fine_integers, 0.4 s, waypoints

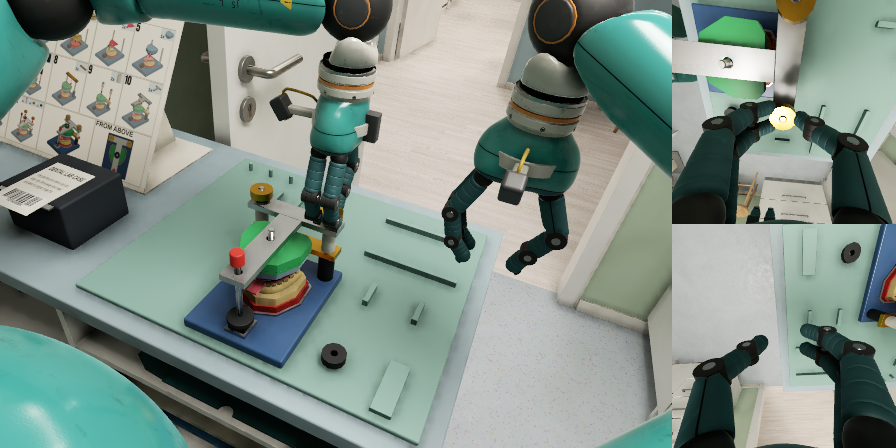R 453 -238 159, 0 1 -100, 1 100 1, 35, tips 0 -26 145, 12 26 147, -12 25 147. L 470 -47 133, -3 0 -100, 100 5 -3, 17, tips 0 18 144, 12 -17 146, -12 -16 146. Base. Camera 24 -224 467, 75 29 -60, 41 -91 8
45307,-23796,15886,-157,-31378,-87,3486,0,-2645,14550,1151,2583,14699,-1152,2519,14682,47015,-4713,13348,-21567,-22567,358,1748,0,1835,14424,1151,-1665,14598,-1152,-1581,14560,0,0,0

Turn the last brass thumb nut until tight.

45265,-23795,15929,-157,-31382,-91,3486,0,-2629,14584,1152,2588,14705,-1152,2423,14600,46918,-4747,13455,-29156,-10912,201,282,0,-1206,12779,1151,855,13362,-1151,728,13490,-15,3,-1
